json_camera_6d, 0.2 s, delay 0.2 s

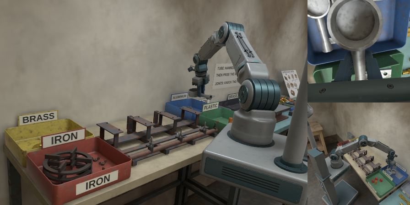R 291 -51 1601, 9 90 42, 73 -35 59, 22. Base. Camera 470, 9 -96 -26
{"arm": {"position": [0.291, -0.051, 1.601], "rotation": [-0.678, -0.254, 0.690, 0.730, -0.346, 0.590], "gripper": 0.022}, "base": [0.000, 0.000, 0.000]}

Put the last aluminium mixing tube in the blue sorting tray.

{"arm": {"position": [0.318, -0.033, 1.688], "rotation": [-0.682, -0.252, 0.687, 0.715, -0.426, 0.554], "gripper": 0.000}, "base": [0.000, 0.000, 0.000]}
